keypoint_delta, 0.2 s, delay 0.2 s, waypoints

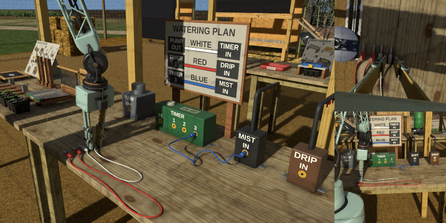R -290 510 1037, -12 99 11, 70 1 72, 28. Base. Camera 538, 0 34 94, 100 -1 0

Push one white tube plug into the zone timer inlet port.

R499502499521500522483500482 B500500500
